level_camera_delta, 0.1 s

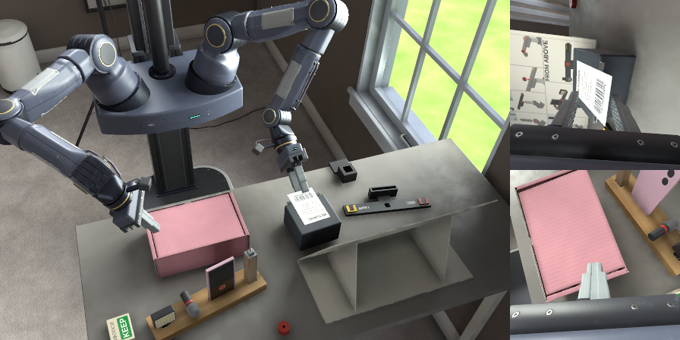R -241 1038 803, 50 87 3, 5 0 -100, 0. L 139 1089 974, 31 50 -81, -18 87 47, 46. Base. Camera 1179, 1 72 69, 100 -1 0

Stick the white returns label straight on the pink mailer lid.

R500500500500500500501 L501499497 B500500500
